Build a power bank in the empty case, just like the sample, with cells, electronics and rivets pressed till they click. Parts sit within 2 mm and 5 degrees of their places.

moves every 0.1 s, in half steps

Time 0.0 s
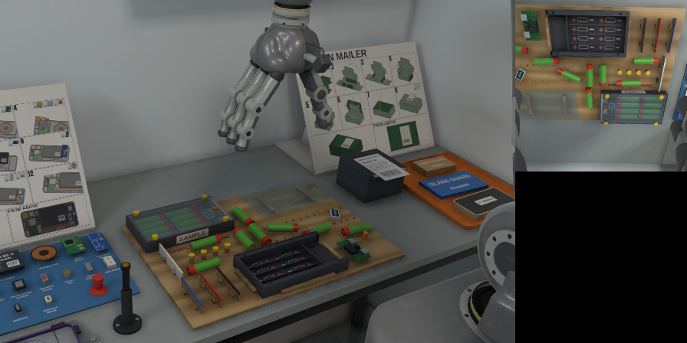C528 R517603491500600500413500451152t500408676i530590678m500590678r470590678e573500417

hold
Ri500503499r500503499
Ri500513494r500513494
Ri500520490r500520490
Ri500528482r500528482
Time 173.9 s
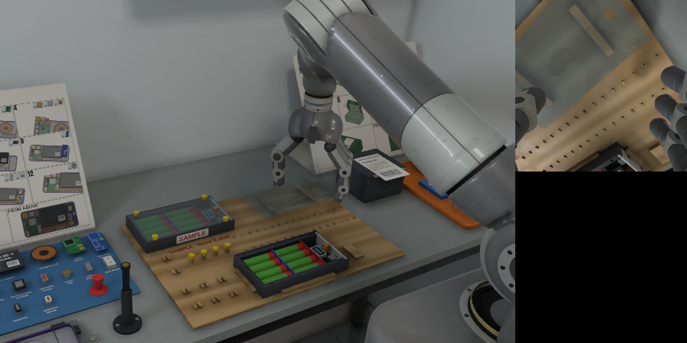C528 R540657543502600499596498471111t500432676i530566679m500566678r470566678e527549454

R495506556500584500500
R495508549500574500500
R496510539502562499500
R497508527503540501500
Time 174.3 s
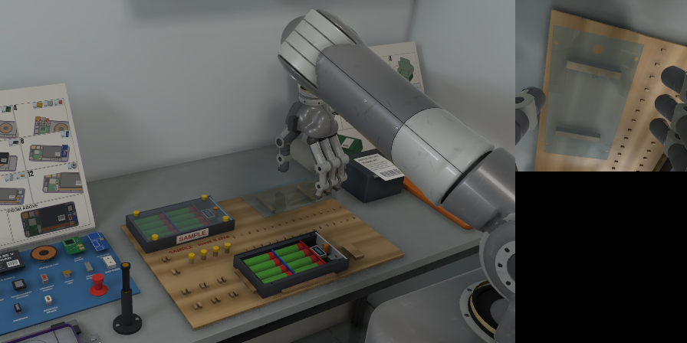C528 R538659553502600497568496427111t500431676i530566679m500566678r470566678e526563461

R497506515501522502500
R500506504
R501506502
hold
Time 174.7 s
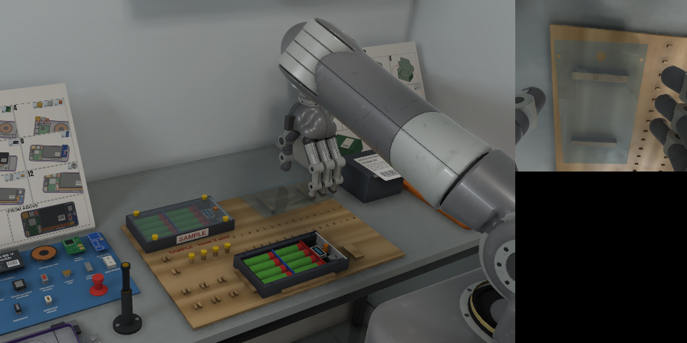C528 R538661556501600497556497417111t500431676i530566679m500566678r470566678e527565463

hold
hold
R501512497t500502500i500498500m500499500r500499500
R501528497500502500500
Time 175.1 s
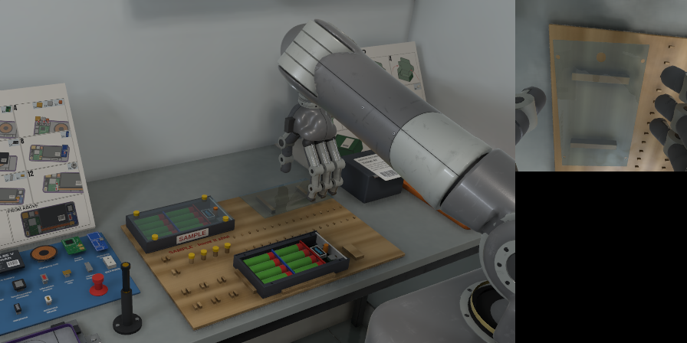C528 R538663556501600497556497417110t500432676i530566678m500566678r470566678e527565463

R499536498
R500536500
R500528500
R502518499
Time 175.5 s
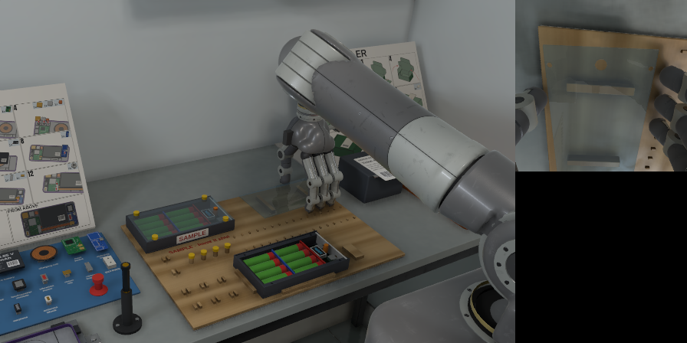C528 R538670556501600497555497417109t500433676i530565678m500566678r470566678e527569464

hold
hold
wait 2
Rt500507500i500493500m500493500r500492500
Rt500511500i500489500m500489500r500489500
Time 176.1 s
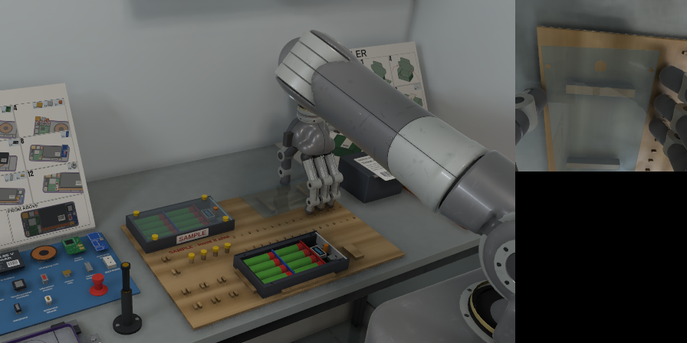C528 R538670556501600498555497417109t500433676i530565678m500565678r470565678e527570464

Ri500489500m500489500r500489500
Rt500497500i500501500m500501500r500501500
Rt500503500i500499500m500499500r500499500
Rt500510500i500497500m500497500r500496500
Rt500516500i500493500m500493500r500493500
Rm500493500
